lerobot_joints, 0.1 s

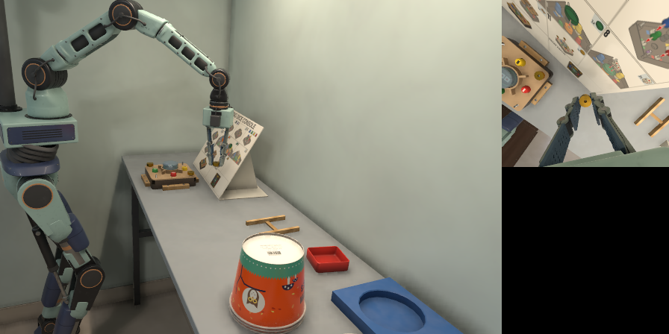R joints 43 50 5 76 -5 54 -82, 490 -389 141, 0 0 -100, 70 -71 1, 25. Torso joints 416. Base. Camera -204 -1501 543, 58 76 -31, 81 -59 7
{"j1.pos": 43.5, "j2.pos": 49.8, "j3.pos": 5.4, "j4.pos": 76.0, "j5.pos": -5.1, "j6.pos": 54.1, "j7.pos": -81.8, "grip.pos": 18, "t1.pos": 415.7, "forward.pos": 0.0, "left.pos": 0.0, "turn_left.pos": 0.0}

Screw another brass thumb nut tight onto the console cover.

{"j1.pos": 43.9, "j2.pos": 45.7, "j3.pos": 11.5, "j4.pos": 84.7, "j5.pos": -10.6, "j6.pos": 50.8, "j7.pos": -99.8, "grip.pos": 13, "t1.pos": 415.7, "forward.pos": 0.0, "left.pos": -0.1, "turn_left.pos": 0.0}
